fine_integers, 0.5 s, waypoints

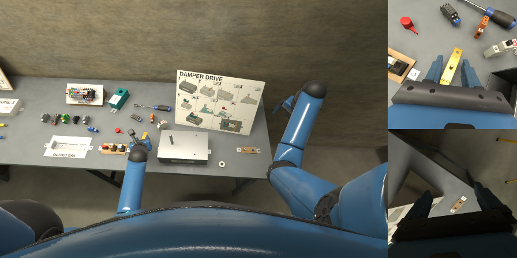R 524 -446 178, 12 -2 -99, -79 -61 -9, 94. L 514 249 37, 71 16 -68, 21 -98 -1, 42. Base. Camera 96 -3 880, 48 -2 -87, -4 -100 0
52400,-44561,17806,-27760,13742,-1841,9400,51430,24859,3681,-27874,-2852,-12079,4194,0,0,0

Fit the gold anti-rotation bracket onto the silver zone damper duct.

52347,-44560,17902,-27759,13742,-1825,9400,51430,24859,3481,-27916,-2746,-12099,194,-7,-1,0
